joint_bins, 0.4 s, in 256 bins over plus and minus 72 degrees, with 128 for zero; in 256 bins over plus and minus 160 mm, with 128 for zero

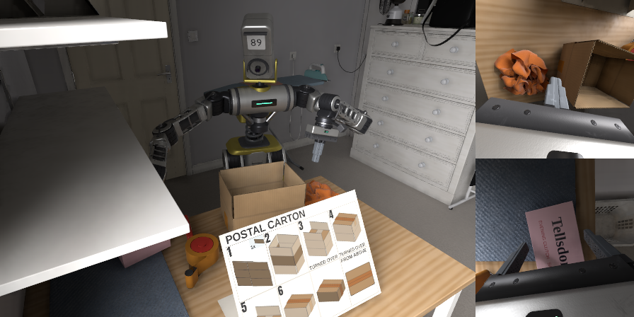R joints 69 52 -66 52 53 -76 65, 562 -558 840, 18 -38 -91, -90 -44 0, 109. L joints 74 32 -54 103 78 -102 68, 470 96 988, 19 -24 -95, 6 -97 26, 0. Torso joints 354. Base. Camera 1409 -388 1495, -88 18 -44, 21 98 -2

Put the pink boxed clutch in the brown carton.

129 126 129 124 130 128 125 253 128 128 128 128 128 128 128 0 128 128 128 128
